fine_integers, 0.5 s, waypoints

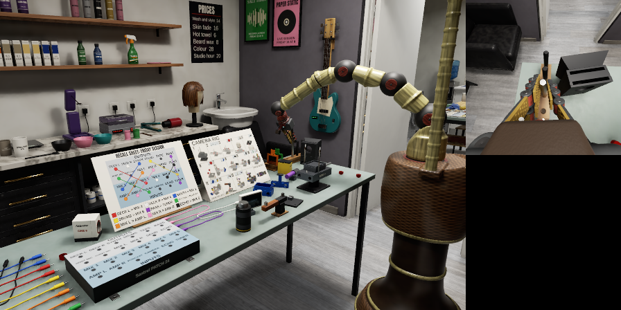R 780 -74 148, 0 -64 -77, -100 0 0, 13. Base. Camera -264 1743 629, 62 -74 -27, -77 -64 -1
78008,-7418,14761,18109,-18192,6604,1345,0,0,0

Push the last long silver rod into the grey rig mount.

77343,-7292,20697,18395,-18457,6253,644,3,-1,-2
